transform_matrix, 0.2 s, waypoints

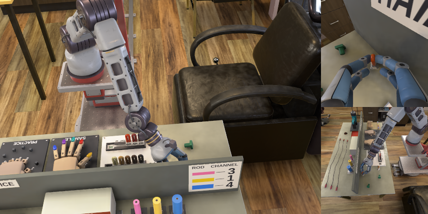R 887 387 39, 45 55 -71, 77 -63 0, 4, tips 18 -12 148, 18 7 144, -18 21 147, -18 -21 146. Camera 1620 322 1077, -72 1 -69, 6 100 -5
matrix: 0.448 0.774 0.447 0.887 0.546 -0.633 0.550 0.387 0.708 -0.002 -0.706 0.039; gripper: 0.004; thumb: 0.018 -0.012 0.148; index: 0.018 0.007 0.144; middle: -0.018 0.021 0.147; ring: -0.018 -0.021 0.146

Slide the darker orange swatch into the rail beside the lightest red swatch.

matrix: 0.448 0.774 0.447 0.887 0.546 -0.633 0.549 0.387 0.708 -0.002 -0.706 0.038; gripper: 0.000; thumb: 0.018 -0.002 0.143; index: 0.018 -0.001 0.140; ring: -0.018 -0.020 0.147
